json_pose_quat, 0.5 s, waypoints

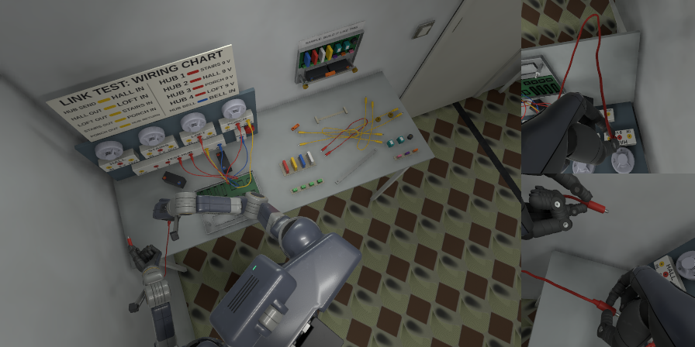R 522 -4 260, -1 -2 -100, 84 55 -2, 0, tips 18 35 106, 18 56 108, 7 45 63, -10 42 56, -22 42 51. L 525 152 322, 100 -6 0, 2 26 97, 0, tips 15 -37 125, 16 -54 126, 7 -45 64, -10 -43 56, -22 -42 51. Base. Camera 50 -27 1474, 25 -26 -93, -77 -63 -3
{"right": {"position": [0.522, -0.004, 0.260], "rotation": [0.001, -0.477, -0.879, 0.010], "gripper": 0.000, "thumb": [0.018, 0.035, 0.106], "index": [0.018, 0.056, 0.108], "middle": [0.007, 0.045, 0.063], "ring": [-0.010, 0.042, 0.056], "little": [-0.022, 0.042, 0.051]}, "left": {"position": [0.525, 0.152, 0.322], "rotation": [0.573, 0.447, 0.549, 0.413], "gripper": 0.000, "thumb": [0.015, -0.037, 0.125], "index": [0.016, -0.054, 0.126], "middle": [0.007, -0.045, 0.064], "ring": [-0.010, -0.043, 0.056], "little": [-0.022, -0.042, 0.051]}, "base": [0.000, 0.000, 0.000]}

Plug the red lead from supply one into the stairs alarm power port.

{"right": {"position": [0.459, -0.104, 0.296], "rotation": [0.023, -0.422, -0.905, 0.053], "thumb": [0.019, 0.047, 0.100], "index": [0.021, 0.044, 0.101], "middle": [0.007, 0.044, 0.064], "ring": [-0.010, 0.043, 0.056], "little": [-0.022, 0.042, 0.050]}, "left": {"position": [0.548, 0.031, 0.325], "rotation": [0.597, 0.480, 0.520, 0.377], "thumb": [0.016, -0.045, 0.122], "index": [0.018, -0.045, 0.122], "little": [-0.021, -0.041, 0.052]}}
